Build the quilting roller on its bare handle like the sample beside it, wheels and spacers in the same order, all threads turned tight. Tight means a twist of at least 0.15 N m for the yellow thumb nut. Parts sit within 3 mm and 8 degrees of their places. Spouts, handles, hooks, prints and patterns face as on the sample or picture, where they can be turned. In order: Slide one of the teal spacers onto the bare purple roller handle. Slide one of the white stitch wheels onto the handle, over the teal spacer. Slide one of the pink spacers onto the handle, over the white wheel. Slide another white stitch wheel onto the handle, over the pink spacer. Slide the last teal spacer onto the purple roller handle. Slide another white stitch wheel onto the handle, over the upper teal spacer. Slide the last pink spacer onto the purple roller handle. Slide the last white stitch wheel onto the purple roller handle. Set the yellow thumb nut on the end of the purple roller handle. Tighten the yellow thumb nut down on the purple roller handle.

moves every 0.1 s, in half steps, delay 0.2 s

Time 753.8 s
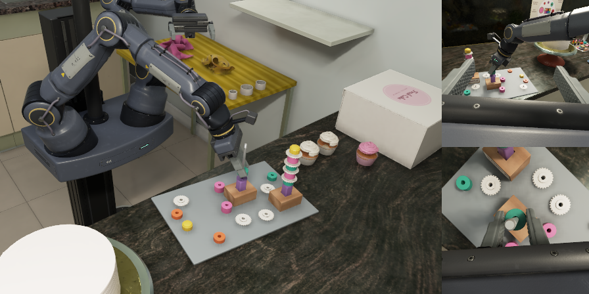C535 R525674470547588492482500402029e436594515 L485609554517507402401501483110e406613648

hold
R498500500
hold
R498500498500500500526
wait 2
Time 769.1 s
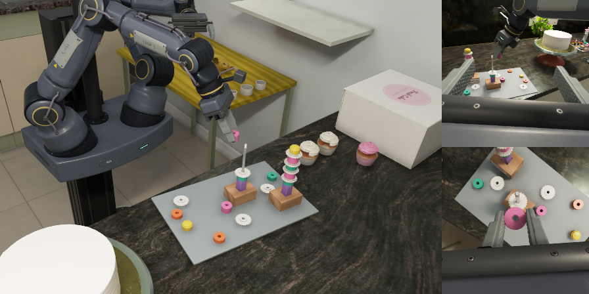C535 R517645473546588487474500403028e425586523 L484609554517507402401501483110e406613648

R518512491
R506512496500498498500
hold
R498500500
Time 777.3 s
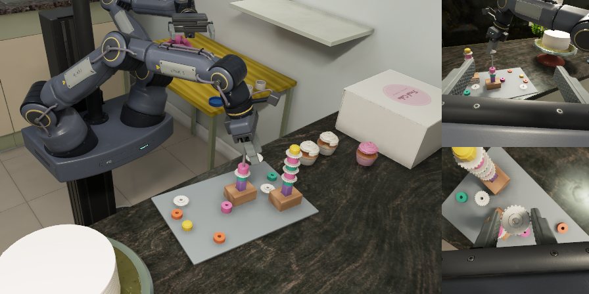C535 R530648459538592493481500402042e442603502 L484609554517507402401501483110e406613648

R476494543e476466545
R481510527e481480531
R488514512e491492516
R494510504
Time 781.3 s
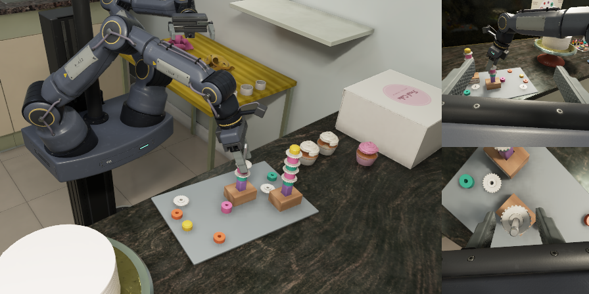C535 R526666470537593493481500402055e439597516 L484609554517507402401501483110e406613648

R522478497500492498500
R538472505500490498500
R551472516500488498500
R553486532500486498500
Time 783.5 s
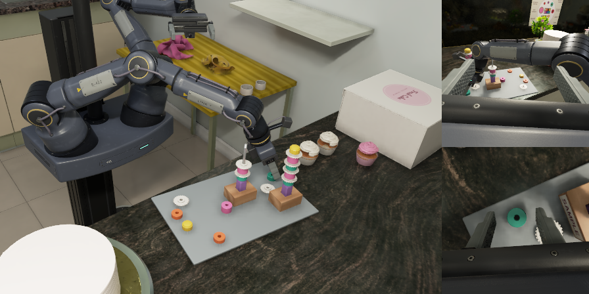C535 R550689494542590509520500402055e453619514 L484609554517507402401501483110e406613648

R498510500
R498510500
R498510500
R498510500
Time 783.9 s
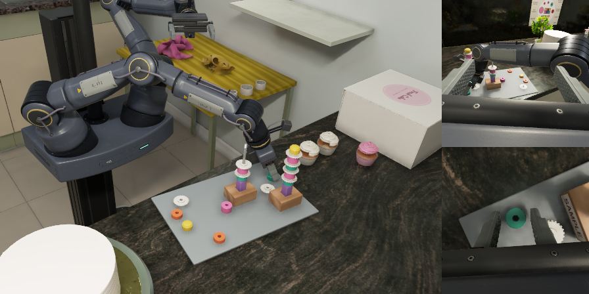C535 R550691493542590509520500402041e453620514 L484609554517507402401501483110e406613648

R496506500
hold
hold
R498498500
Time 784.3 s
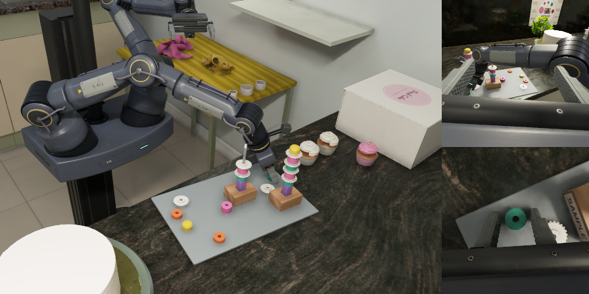C535 R550694493542590509520500402041e454621514 L484609554517507402401501483110e406613648

R498498500500500500460
hold
hold
hold
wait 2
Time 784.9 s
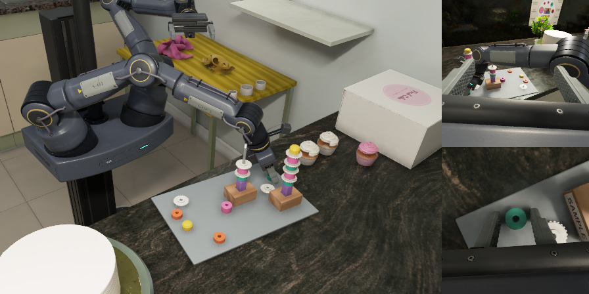C535 R550694494542590509520500402041e454620514 L484609554517507402401501483110e406613648

hold
R498488500
R496474498500502500500
R492446496e490480508
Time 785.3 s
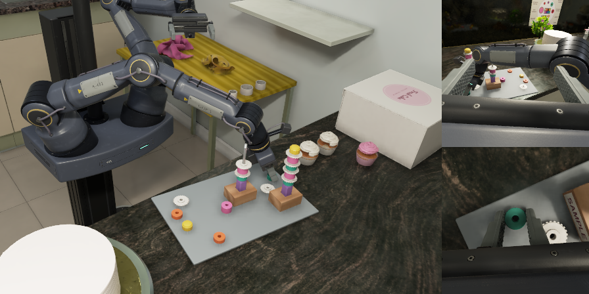C535 R550693494542590509520500402029e454620514 L484609554517507402401501483110e406613648

R488422492500504500500
R481406485500506500500
R473402479500508500500
R467404473500508500500
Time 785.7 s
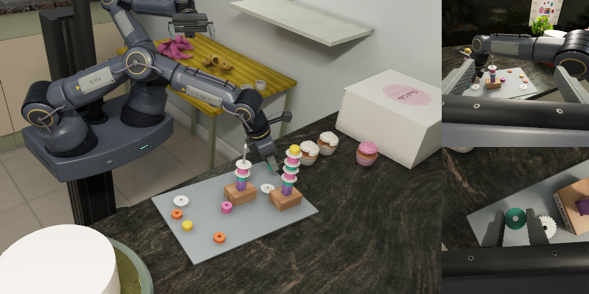C535 R549681492542590508518500402029e452616515 L484609554517507402401501483110e406613648

R461408469500510500500
R455412464500510500500
R450418460500512500500
R446428454500514500500
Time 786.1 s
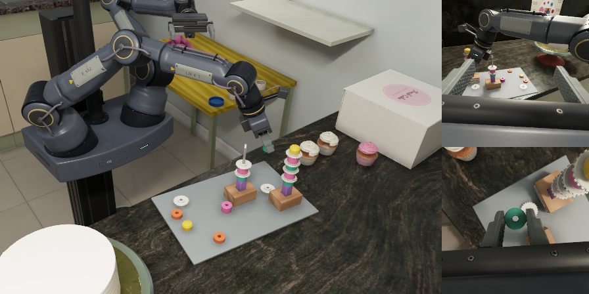C535 R541660486543590505511500401029e445605514 L484609554517507402401501483110e406613648

R444438448500514500500
R446456450500514500500
R452478458500512500500
R467498471500510502500
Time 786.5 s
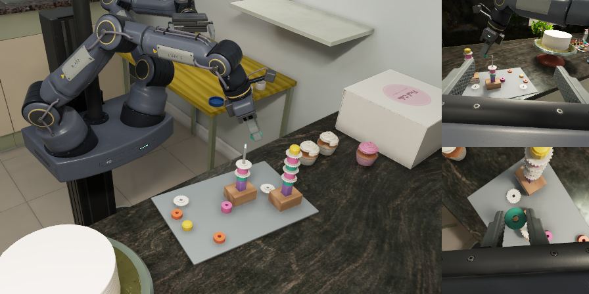C535 R530645476543590500501500400029e436595512 L484609554517507402401501483110e406613648

R483508485500506502500e498496508
R494510492500504500500e502500508
hold
hold
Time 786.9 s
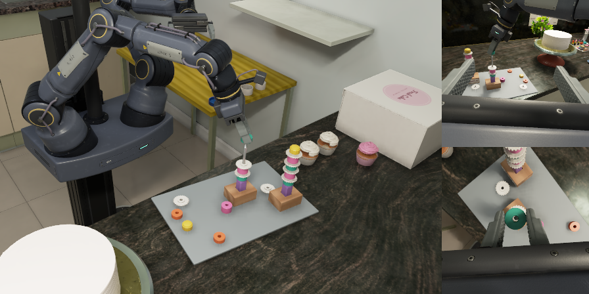C535 R525645470543590498495500400029e433592512 L484609554517507402401501483110e406613648

hold
hold
R498500500500500502500
R498504500500500504500
R498508500500500506500
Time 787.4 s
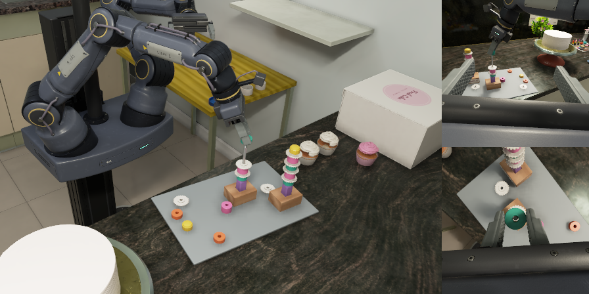C535 R525646470543590498494500400029e433592513 L484609554517507402401501483110e406613648

R498510500500500510500
R500510500500500510500
R500512500500500508500
R498510500
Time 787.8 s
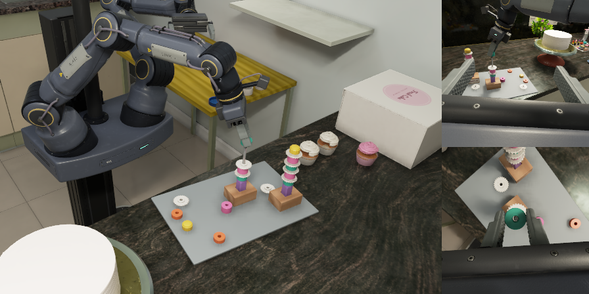C535 R525648470537593498494500400029e435594512 L484609554517507402401501483110e406613648

R498510500
R496508500500500498500
R496506500500500494500
R496502500500500494500
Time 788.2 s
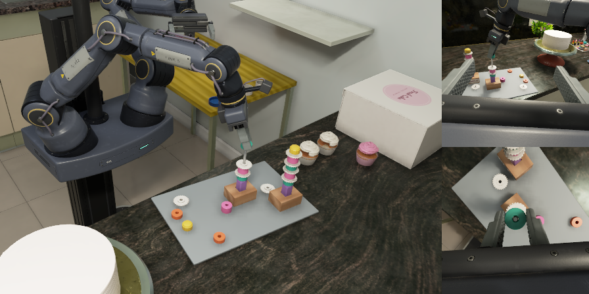C535 R525650470535594498494500400029e437596511 L484609554517507402401501483110e406613648

R496500500500500496500
hold
R498498498
R498500498
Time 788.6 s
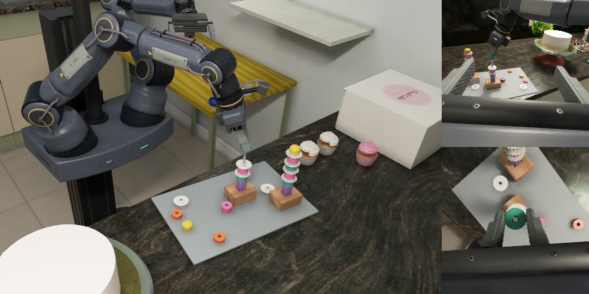C535 R525651471538592498494500400029e436594512 L484609554517507402401501483110e406613648

R498514498500500496500
R496534500500500490500
R496544500500500490500
R496544502
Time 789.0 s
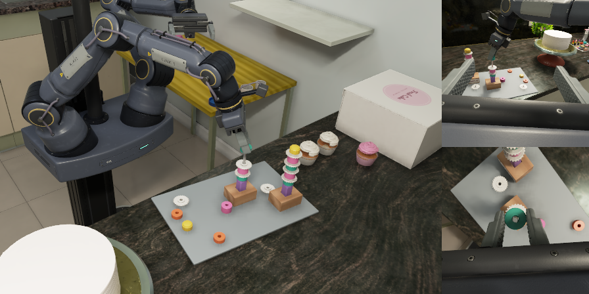C535 R525654470540592498494500400029e435594512 L484609554517507402401501483110e406613648

R498534500
R498520500
R498508500
hold
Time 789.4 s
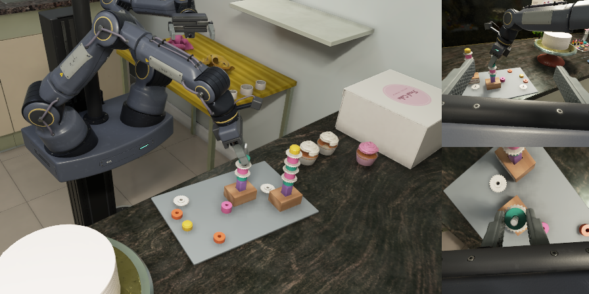C535 R525662470543590498494500400029e435593513 L484609554517507402401501483110e406613648

hold
R498500500500500500526
hold
hold
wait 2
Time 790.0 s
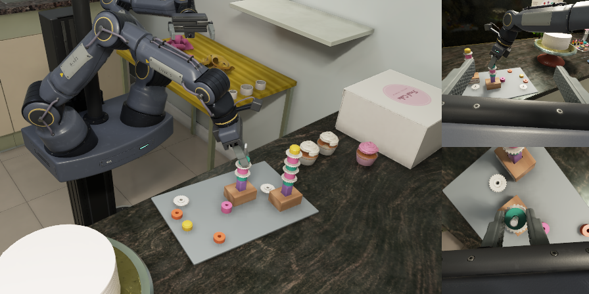C535 R525663470543590498494500400029e435594513 L484609554517507402401501483110e406613648

hold
R492498498500498500500
R478504499500494500500
R460512498500490500500
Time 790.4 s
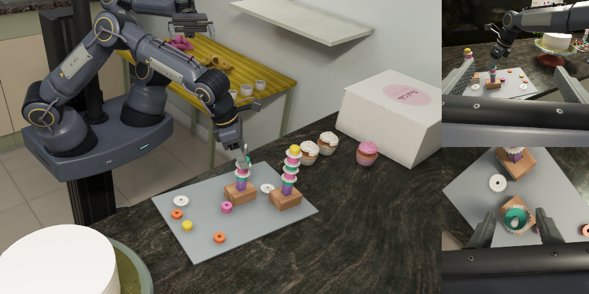C535 R525663471543590498494500400055e435594513 L484609554517507402401501483110e406613648

R434524494500480502500
R414536491500472502500
R403544488500470502500
R405550484498468504500
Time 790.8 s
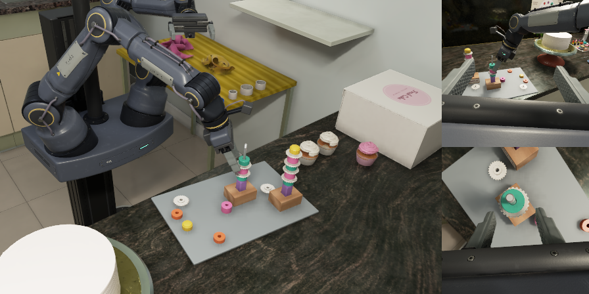C535 R517666470542591501503500400055e430589511 L484609554517507402401501483110e406613648

R407556481498468504500
R415558481500470504500
R425558483500472504500
R441552486500476504500
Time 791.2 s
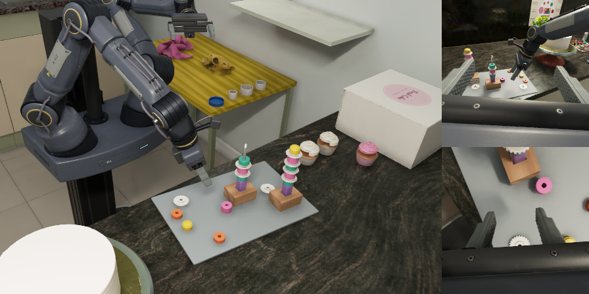C535 R496677467539591510526499404055e420584502 L484609554517507402401501483110e406613648

R466538491500484502500
R484524497500490500500e508508490
R494510500e508506500
R498502500e504502502
